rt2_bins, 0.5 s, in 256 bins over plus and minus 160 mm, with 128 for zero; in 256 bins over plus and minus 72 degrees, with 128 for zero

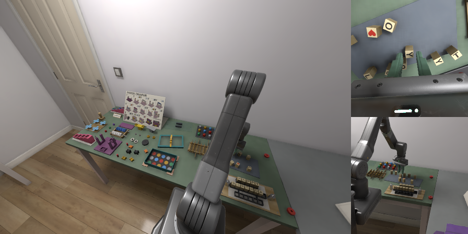R 526 -165 63, 0 0 -100, 31 95 0, 27. Base. Camera -86 29 751, 75 27 -60, 34 -94 0

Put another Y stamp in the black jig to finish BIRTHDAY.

0 128 128 113 128 128 126 193 128 128 128
